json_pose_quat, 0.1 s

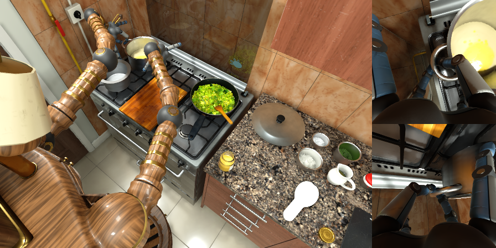R 906 381 996, 57 37 -73, 16 82 54, 0, tips 0 -7 176, 132 0 169, 3 9 176, -139 0 164. L 872 680 995, 51 -11 -86, 41 -84 35, 1, tips 0 16 177, 142 0 161, 0 -5 176, -143 0 160. Camera 120 -443 1946, 43 35 -83, 62 -79 -1
{"right": {"position": [0.906, 0.381, 0.996], "rotation": [0.266, 0.161, 0.917, 0.249], "gripper": 0.000, "thumb": [0.000, -0.007, 0.176], "index": [0.132, 0.000, 0.169], "middle": [0.003, 0.009, 0.176], "ring": [-0.139, 0.000, 0.164]}, "left": {"position": [0.872, 0.680, 0.995], "rotation": [0.122, 0.930, 0.251, 0.239], "gripper": 0.001, "thumb": [0.000, 0.016, 0.177], "index": [0.142, 0.000, 0.161], "middle": [0.000, -0.005, 0.176], "ring": [-0.143, 0.000, 0.160]}}

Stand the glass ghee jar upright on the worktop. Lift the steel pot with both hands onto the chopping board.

{"right": {"position": [0.906, 0.380, 1.001], "rotation": [0.267, 0.161, 0.917, 0.250], "thumb": [0.000, 0.009, 0.166], "index": [0.131, 0.000, 0.170], "middle": [0.000, -0.014, 0.160], "ring": [-0.131, 0.000, 0.170]}, "left": {"position": [0.871, 0.680, 0.997], "rotation": [0.122, 0.930, 0.252, 0.240], "gripper": 0.000, "thumb": [0.000, 0.000, 0.167], "index": [0.134, 0.000, 0.167], "middle": [0.000, 0.017, 0.159], "ring": [-0.134, 0.000, 0.167]}}
